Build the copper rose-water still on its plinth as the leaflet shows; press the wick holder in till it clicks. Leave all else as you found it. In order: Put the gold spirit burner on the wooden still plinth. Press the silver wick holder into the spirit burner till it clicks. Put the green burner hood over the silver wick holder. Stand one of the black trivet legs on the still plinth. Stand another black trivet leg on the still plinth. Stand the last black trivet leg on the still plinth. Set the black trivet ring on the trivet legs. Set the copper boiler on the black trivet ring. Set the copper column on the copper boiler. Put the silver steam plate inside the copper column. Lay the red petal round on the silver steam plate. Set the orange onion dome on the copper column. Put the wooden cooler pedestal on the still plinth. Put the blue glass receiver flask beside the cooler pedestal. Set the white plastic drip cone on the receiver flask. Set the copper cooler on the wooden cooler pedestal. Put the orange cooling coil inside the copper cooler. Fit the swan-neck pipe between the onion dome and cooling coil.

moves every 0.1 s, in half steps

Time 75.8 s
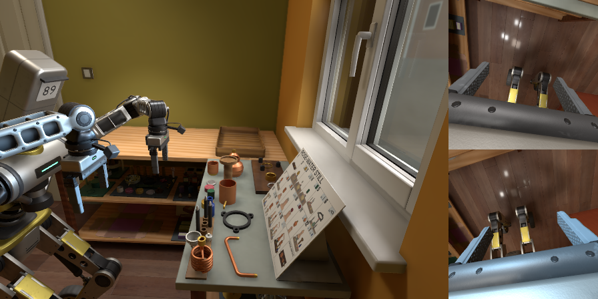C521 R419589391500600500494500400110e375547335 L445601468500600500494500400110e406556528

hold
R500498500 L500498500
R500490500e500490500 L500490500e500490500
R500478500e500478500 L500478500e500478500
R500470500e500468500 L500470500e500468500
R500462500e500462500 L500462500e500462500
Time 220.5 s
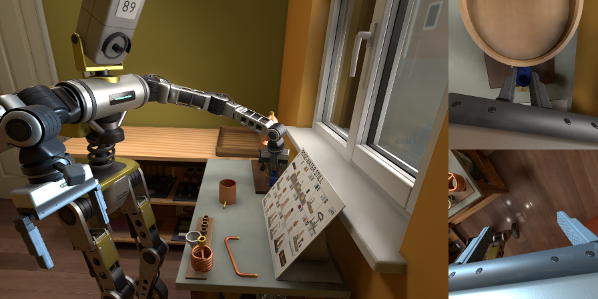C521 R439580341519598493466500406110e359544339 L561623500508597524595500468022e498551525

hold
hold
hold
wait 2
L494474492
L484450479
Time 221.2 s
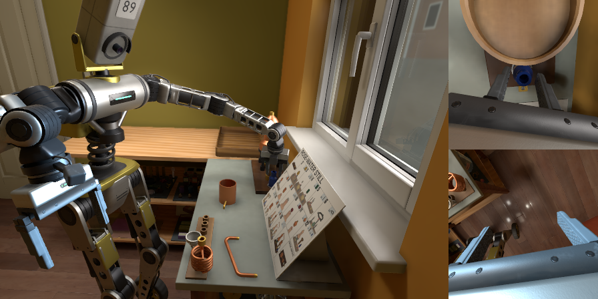C521 R439580341518598493466500406110e359544339 L561622499508597524595500468043e498551525

L461454453497504500500
L442476429495506503524
L435490418495506503500
L432498416495506503500e502502488
L431500417495506503500e503500484
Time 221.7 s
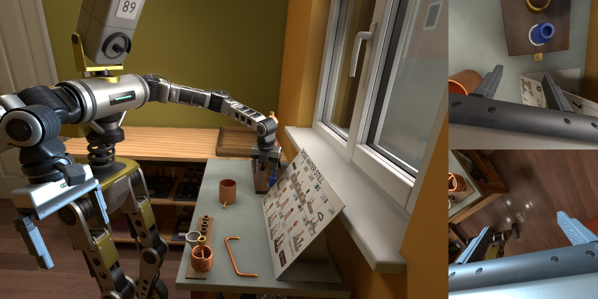C521 R439580341518598493466500406110e359544339 L546615481508598519593500463067e498549527

L431502417495506503500
L432504416493506502500
L432504416492506504500
L432502416493506505500
L431502417495506503500e501508452
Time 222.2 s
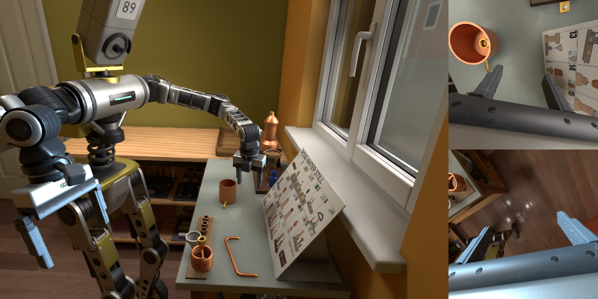C521 R439580341519598493466500406110e359544339 L528615458506599513591500458067e499552518

L431502417495506503500e499506450
L434502417495506503500e497510443
L434504417495508503500e494512441
L432502416495508503500
L431502417495506503500
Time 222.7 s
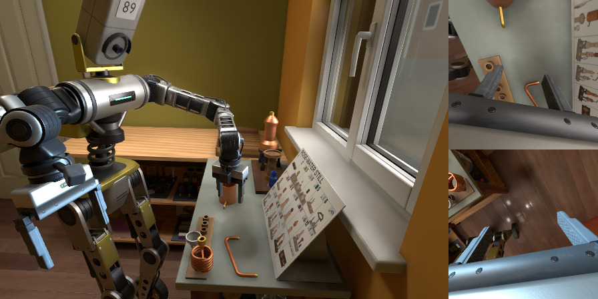C521 R439580341518598493466500406110e359544339 L509616435504600508588500452067e498555501

L432502418493506502500
L432504418493506502500
L432506416493506505500e475506430
L432510416493506505500e469506428
L437514422495506503500e465508432
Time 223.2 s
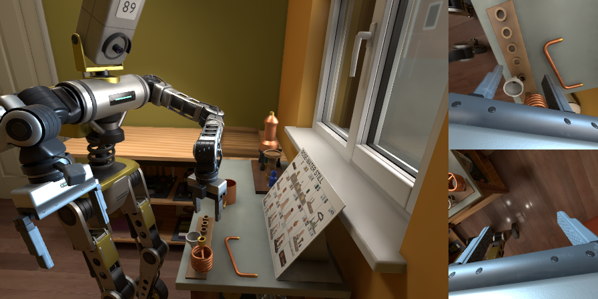C521 R439580341519598493466500406110e359544339 L491618411501600502585500447067e492558482

L450526441496504502500
L468534460497504500500
L484524482
hold
L500500500
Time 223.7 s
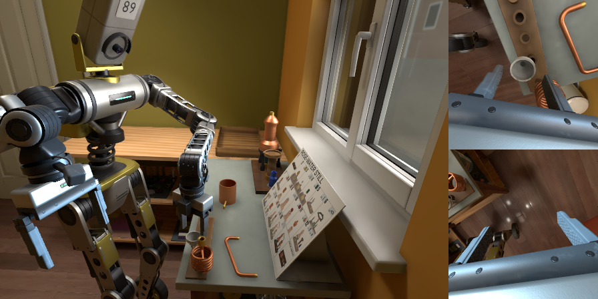C521 R439580341518598493466500406110e359544339 L483623402501600500583500445067e486561473

L502500501499500502500
hold
L500502500
L498516499
L500532500
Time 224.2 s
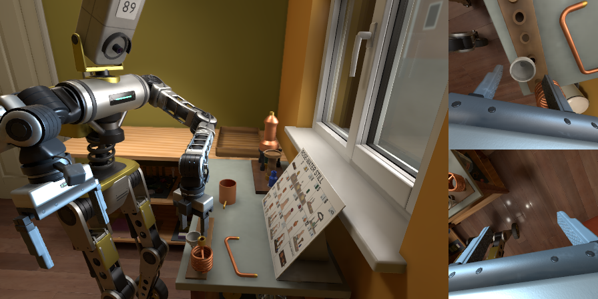C521 R439580341519598493466500406110e359544339 L483625402500600500583500445067e486561474

L500534500
L500528500
L500516500
hold
hold
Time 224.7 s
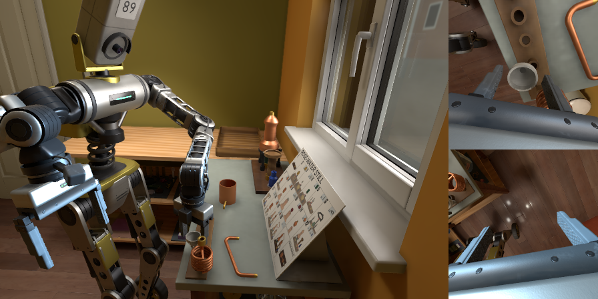C521 R439580341519598493466500406110e359544339 L483631402500600500583500445067e484564473

L500500500500500500495
hold
L500500500500500500495
hold
L500500500500500500495
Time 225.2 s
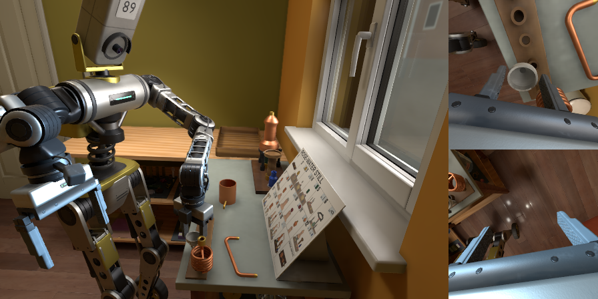C521 R439580341519598493466500406110e359544339 L483631402500600500583500445057e484564473

hold
L500500500500500500495
hold
L500500500500500500495
hold
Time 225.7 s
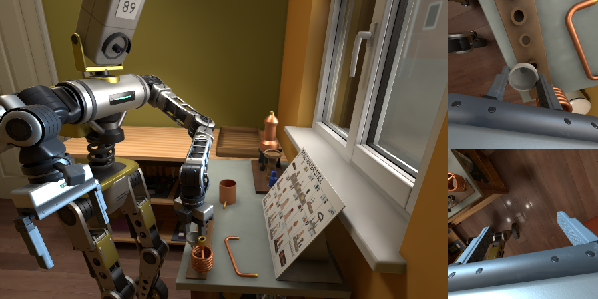C521 R439580341519598493466500406110e359544339 L483631402500600500583500445046e484564473

L500500500500500500495
hold
L500500500500500500495
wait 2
L500474500
L503450505500498500504
L523446529e533472532
L545454555500496500500
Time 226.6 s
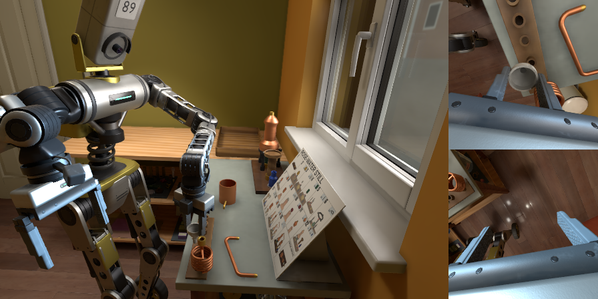C521 R439580341519598493466500406110e359544339 L485623404500600500584500445045e488561476

L560464572500494500500
L564474576502494501500
L566480577502494501500
L564484579500494500500e526484576
L564484579500494500500e520484576
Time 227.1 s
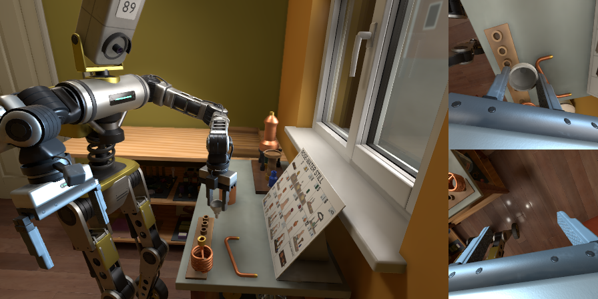C521 R439580341519598493466500406110e359544339 L502615425500600500587500450045e497557498

L564484579500494500500e516484572
L564484579502494501500e510484570
L566484580500494500500e506486565
L566486580500492500500e503484562
L566486580500492500500
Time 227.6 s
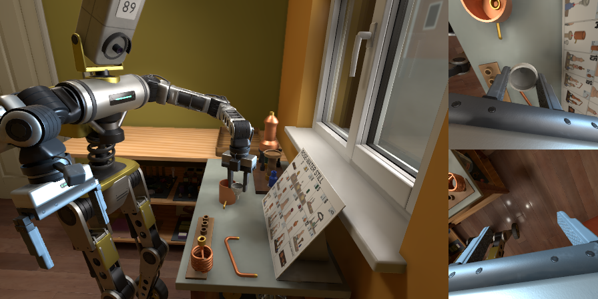C521 R439580341519598493466500406110e359544339 L520611448500600499590500456045e499552517

L566484577501494498500
L564484579501494498500
L566484580500494500500
L566484580502494501500
L564484579502494501500
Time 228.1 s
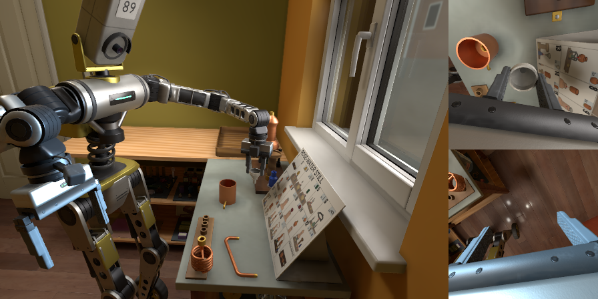C521 R439580341519598493466500406110e359544339 L537606470500600500592500461045e498549530

L564486579501494498500e496482527
L566486580501494498500e496484520
L566488580500494500500e498488512
L561496576500494500500e501490506
L558502568501494498500
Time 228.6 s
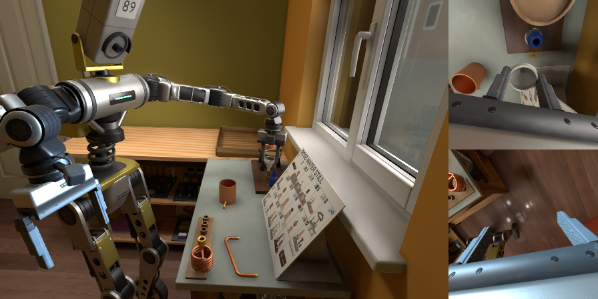C521 R439581341519598493466500406110e359544339 L555604492499600500594501466045e497545534

L542514550501496498500
L524524528
L511518512
L505506504
L500500500
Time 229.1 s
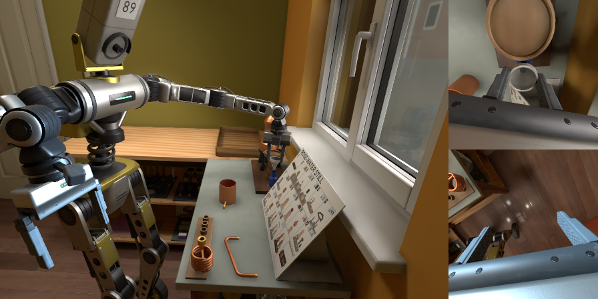C521 R439580341519598493466500406110e359544339 L561607500500600500595500468045e497546532

hold
hold
L498504499
L500508497
L501514498
L500518500
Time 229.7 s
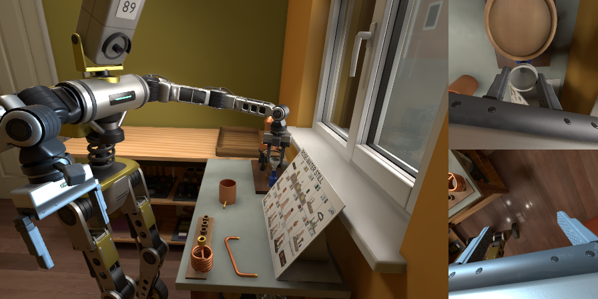C521 R439580341519598493466500406110e359544339 L561609499500600500595500468045e497547532

L500520500
L500520500
L500520497
L498518499
L500510500
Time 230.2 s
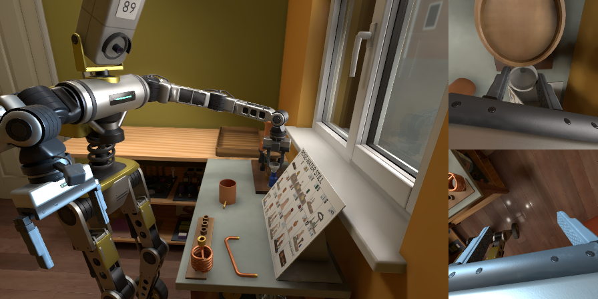C521 R439580341519598493466500406110e359544339 L561614499500600500595500468045e497550531

hold
hold
L500502500498500499523
hold
hold
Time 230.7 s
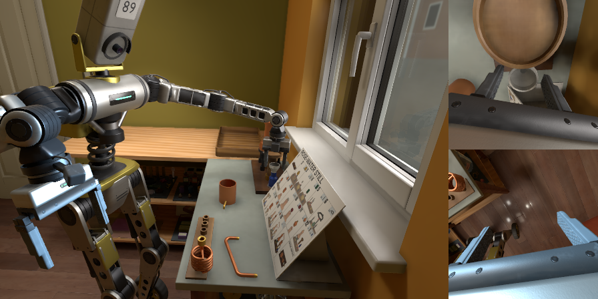C521 R439580341519598493466500406110e359544339 L561615499500600500595500468068e497550532

hold
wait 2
L496470499500502500500
L487444494500506500500
L460448483500514500500
L430468471502520501523e483486548
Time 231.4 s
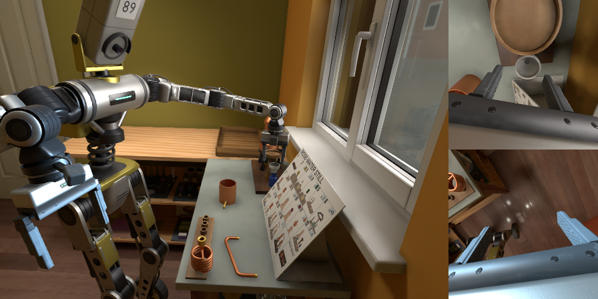C521 R439580341519598493466500406110e359544339 L557606497501600500593499463068e496547536

L416488464502524501500e484490544
L410504462500524503500
L408516461499524502500
L410522462499524502500
L412524462500524500500
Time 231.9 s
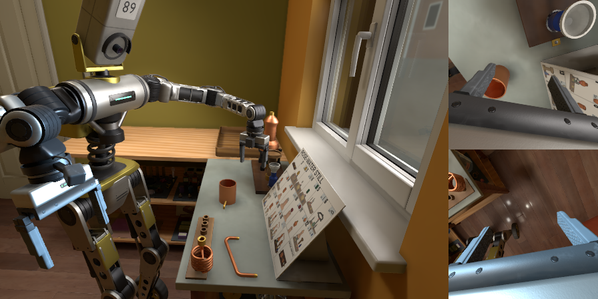C521 R439580341518598493466500406110e359544339 L533607487500600500582499443091e492547546

L412528462502524501500
L414530463500524503500
L420534465499524502500
L441540474500518500500
L463542482500512500500
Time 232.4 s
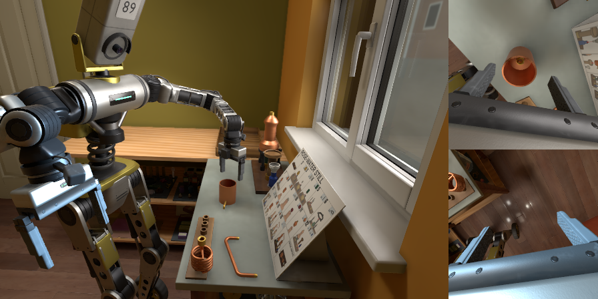C521 R439580341519598493466500406110e359544339 L512616477500600500568500427091e491552546

L482528490
hold
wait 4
L502500501
hold
L502500501
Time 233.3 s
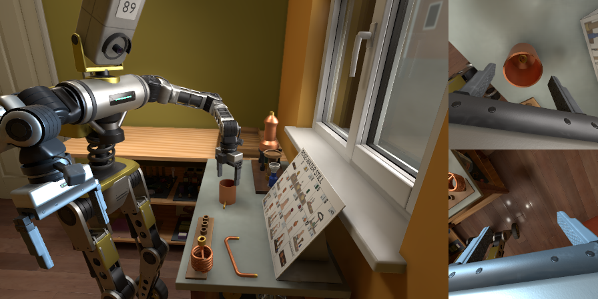C521 R439580341519598493466500406110e359544339 L510619476500600500567500425091e490554545

hold
hold
L500518500
L498538499500502500500e499508494
L498542499
L500532500
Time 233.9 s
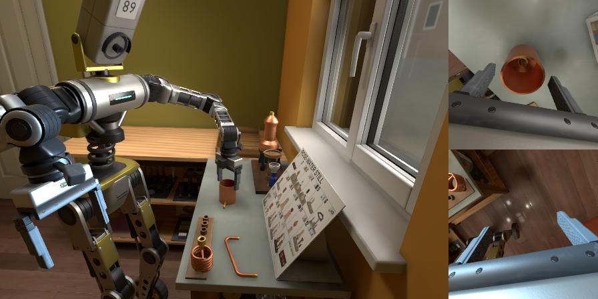C521 R439580341519598493466500406110e359544339 L510625476500600500566500425091e490555544

L499518502
L498506499
hold
L500500500500500500460
L500500500500500500460
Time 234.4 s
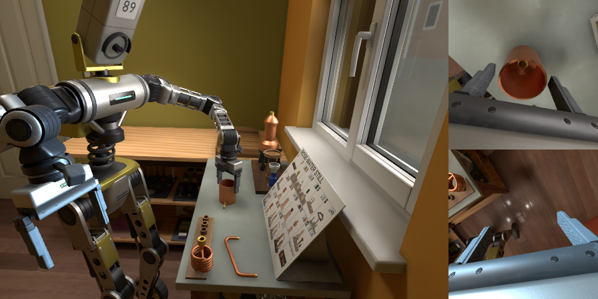C521 R439580341519598493466500406110e359544339 L510628476500600500566500425083e490557544

L500500500500500500460
L500500500500500500490
L500500500500500500490
L500500500500500500490
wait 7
L497500500
hold
hold
L500500500
L500496500
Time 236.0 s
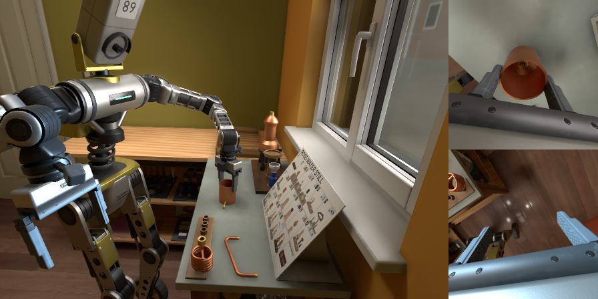C521 R439580341519598493466500406110e359544339 L510628476500600500566500425070e490557544

L500476500
L503450500500498500500
L507426501500496500500
L512408502500496500500
L521402507500494500500
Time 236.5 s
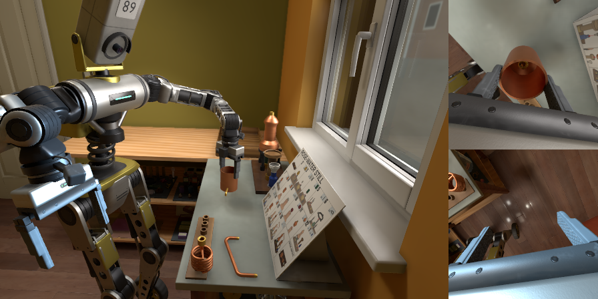C521 R439580341519598493466500406110e359544339 L511610477500600500568500427070e491551545

L531404510500494500500e506458508
L548414514500494500500e507458504
L564426519500494500500
L578448525500494500500
L587466530500496500500
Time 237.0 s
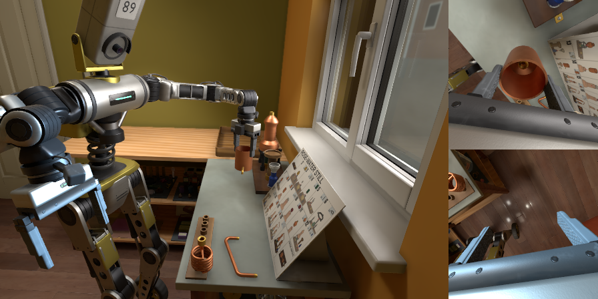C521 R439580341519598493466500406110e359544339 L528591482500600500572500431070e493542545

L590474538500496500500
L588476547500494497500
L581476559500494497500
L572478570501494498500
L564478576501494498500
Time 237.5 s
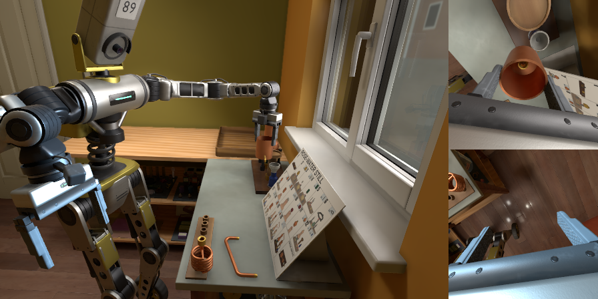C521 R439580341519598493466500406110e359544339 L550585498500600500575500434070e494539543

L559478580
L552486582500496500500e502480501
L546496574500494500500
L532512552
L518524528501498498500
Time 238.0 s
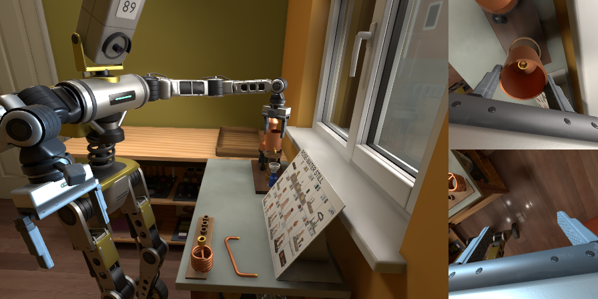C521 R439580341519598493466500406110e359544339 L561584516500600499578500437070e494536543

L507518511
L502506501
hold
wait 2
L500504500
L502506501
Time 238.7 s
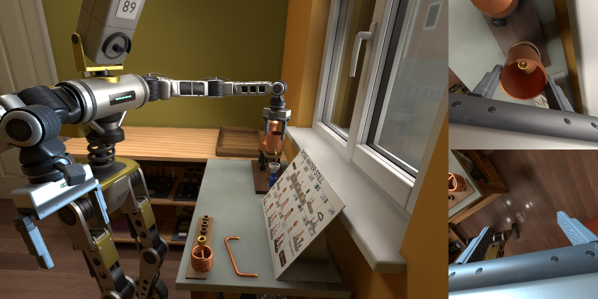C521 R439580341519598493466500406110e359544339 L562586517500600500578500437070e495537543

L502508501
L500510500
L500512500
L500512500
L500512500
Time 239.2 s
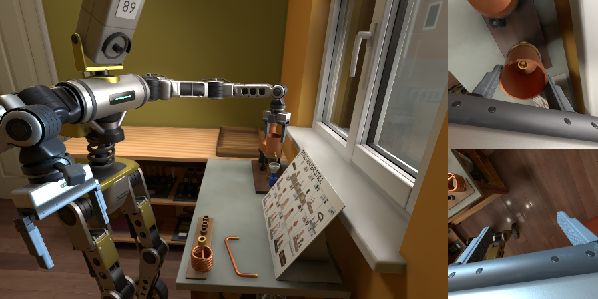C521 R439580341519598493466500406110e359544339 L562590517500600500578500437070e494538543

L498510499
hold
L500502500
hold
hold
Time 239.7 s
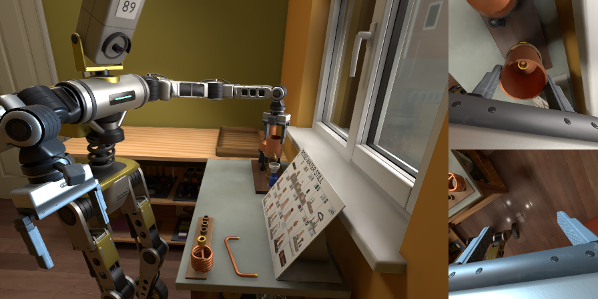C521 R439580341519598493466500406110e359544339 L562591517500600500578500437070e494539543

L500502500500500500521
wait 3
L500500500
hold
hold
L500468500500502500500
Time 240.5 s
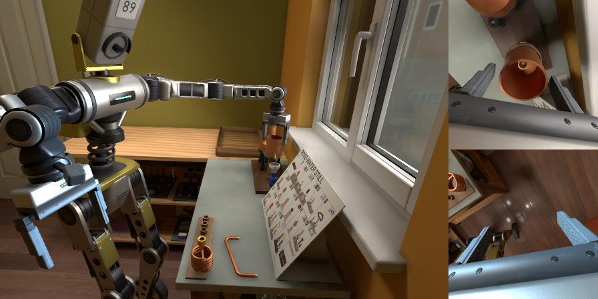C521 R439580341519598493466500406110e359544339 L562591517500600500578500437091e494539543

L500432500500506500500
L501408496501516498500
L499400492504526495460
L498398483507530495460
L497400472507532495460
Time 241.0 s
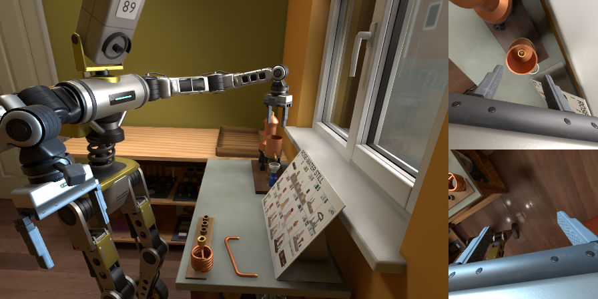C521 R439580341519598493466500406110e359544339 L562568515503600502566500425052e496530541

L494412451504532495489e506456471
L491430433504532495500e508460465
L489460413504532495500
L488488402502530494500
L487516399502530494500
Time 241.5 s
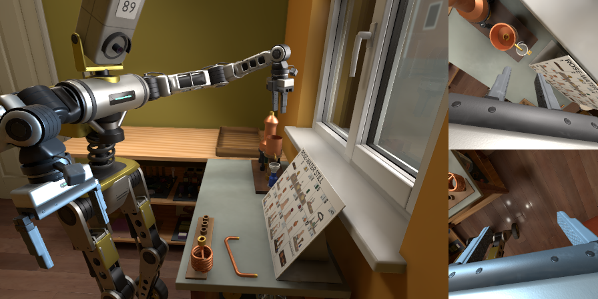C521 R439580341519598493466500406110e359544339 L560552495509599504540500409041e498522531

L486530400501532493500
L486536400501532493500
L483538401501532493500e510512456
L480538401501532493500e507510457
L478536404501530493500e507514454
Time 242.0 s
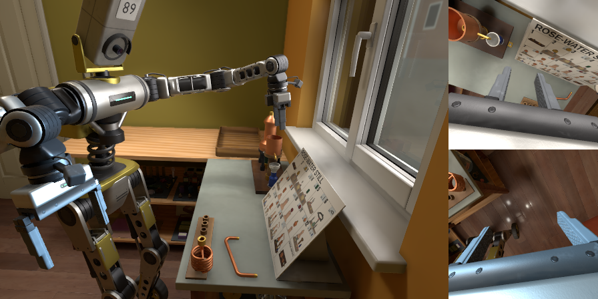C521 R439581341518598493466500406110e359544339 L556562468517599502511500401041e501526520

L474536406501530493500e504516457
L469538405498532493500e504516457
L465538407498532493500
L460540410498532493500
L453540412498532493500
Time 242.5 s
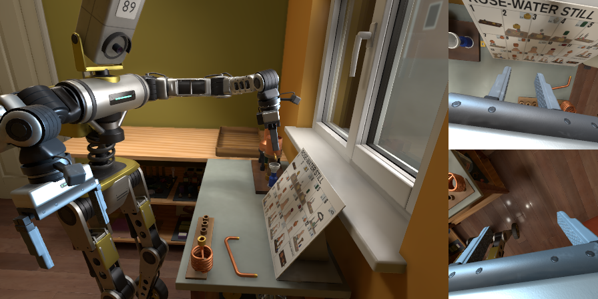C521 R439580341519598493466500406110e359544339 L547572442523597496481500402041e502531508

L449538414498532493500
L447538417498532493500
L442536419497530495500e494514464
L437536422497530495500
L433536424497532495500
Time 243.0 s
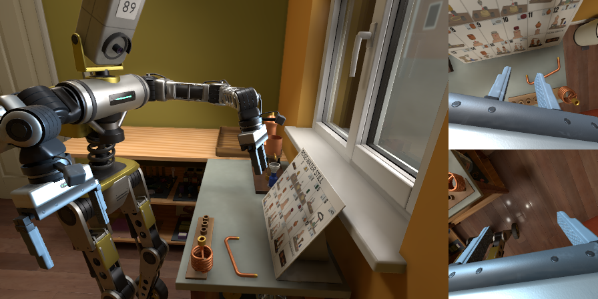C521 R439580341518598493466500406110e359544339 L532582419526596486453500412041e500536497

L430538427495532493500
L428538430495532493500
L427536432495532496500
L425536431495532496500e483518460
L425538433494530495500e482518459
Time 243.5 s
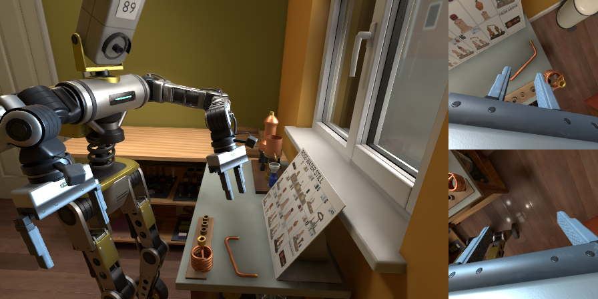C521 R439580341519598493466500406110e359544339 L512593399525593475429500430041e497543485

L425538433494530495500e479520457
L427542435495532496500e474524456
L432546438494530498500e473526460
L447548454494524498500
L467546470497516497500
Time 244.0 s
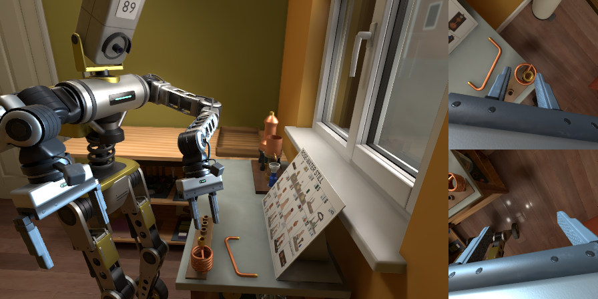C521 R439580341519598493466500406110e359544339 L494605383520591464412500452041e490549474

L484528484498508499500
L495510496
hold
hold
L499516502
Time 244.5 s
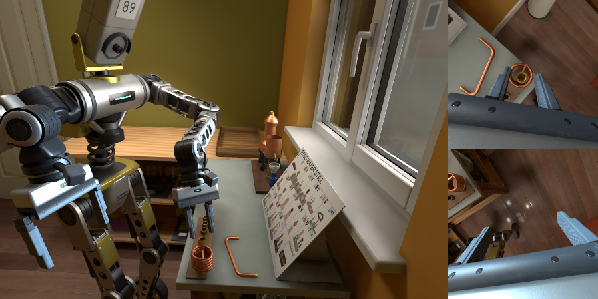C521 R439580341519598493466500406110e359544339 L492608381519591462411500455041e489551473

L497532503
L499536502
L500528500
L500516500
hold
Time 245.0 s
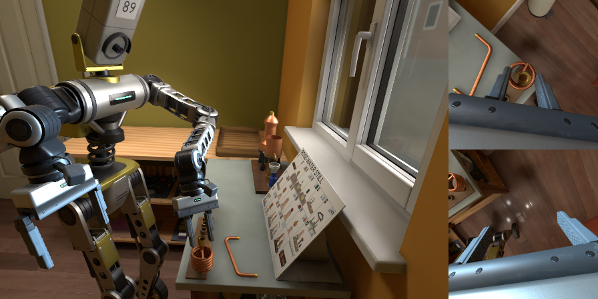C521 R439580341519598493466500406110e359544339 L492616381519591463411500455041e487555473

hold
L500500500499500502460
hold
hold
hold
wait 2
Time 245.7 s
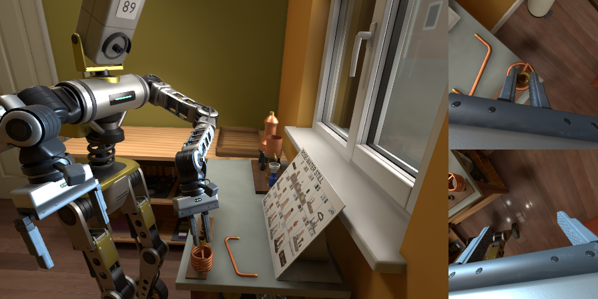C521 R439580341519598493466500406110e359544339 L492616381519591462411499455021e488556473

L500476500
L503450505
L517438530
L531440557500496500500e540466556
L541446576500494500500e543468574
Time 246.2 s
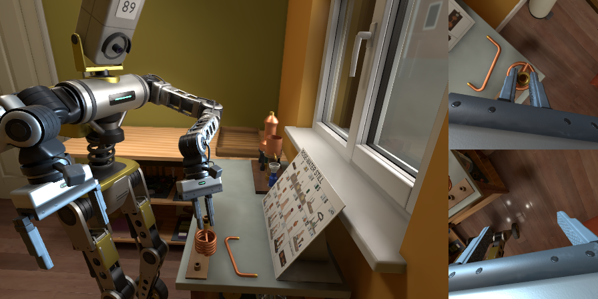C521 R439580341519598493466500406110e359544339 L495604387519591462411500454021e493550480

L545454584500496500500e538476583
L547460585500496500500e531480585
L548462586500494500500e525476586
L547464588500494500500
L547464588500496500500
